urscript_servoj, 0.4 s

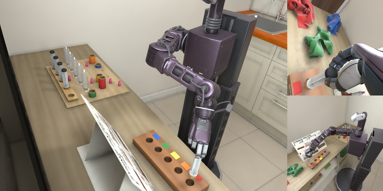R joints 97 -17 -95 69 65 -67 65, 485 273 186, 0 1 -100, 87 48 1, 21, tips 13 22 105, 20 56 105, 6 56 106, -9 36 47, -18 35 42. Torso joints 638. Base. Camera 1028 490 765, -62 -55 -56, -69 72 6
servoj([1.6870, -0.2985, -1.6603, 1.2013, 1.1378, -1.1630, 1.1288])
rq_move(189)
set_thumb([0.013, 0.022, 0.105])
set_index([0.020, 0.056, 0.105])
set_middle([0.006, 0.056, 0.106])
set_ring([-0.009, 0.036, 0.047])
set_little([-0.018, 0.035, 0.042])
set_torso([0.638])
set_base([0.000, 0.000, 0.0000])

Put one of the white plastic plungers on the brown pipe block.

servoj([1.6610, -0.3006, -1.6703, 1.1706, 1.1243, -1.1419, 1.1238])
rq_move(237)
set_thumb([0.014, 0.036, 0.101])
set_index([0.019, 0.049, 0.104])
set_middle([0.005, 0.048, 0.103])
set_ring([-0.009, 0.036, 0.046])
